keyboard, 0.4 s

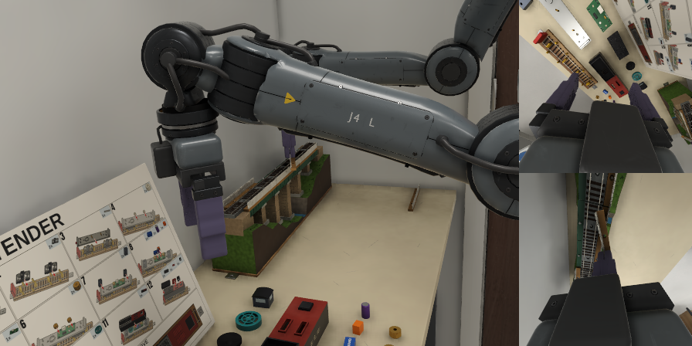R 41 331 1158, 0 100 0, 100 0 -3, 1. L -91 252 570, 0 100 0, -31 0 95, 94. Base. Camera 516, -3 31 95, 100 9 0

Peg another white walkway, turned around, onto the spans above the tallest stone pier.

R> a49 f6 w24 e19 x1
